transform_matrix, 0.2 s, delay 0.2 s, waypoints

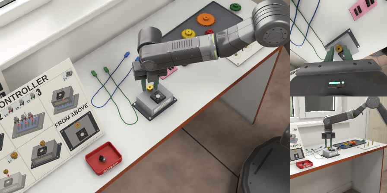R 618 328 814, 0 -1 -100, -65 -76 0, 30. Camera 64 1062 1980, 37 -47 -80, -79 -61 0
matrix: 0.758 -0.653 -0.001 0.618 -0.653 -0.758 -0.005 0.328 0.003 0.005 -1.000 0.814; gripper: 0.030

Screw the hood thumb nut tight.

matrix: 0.918 0.397 -0.001 0.618 0.397 -0.918 0.000 0.327 -0.001 0.000 -1.000 0.814
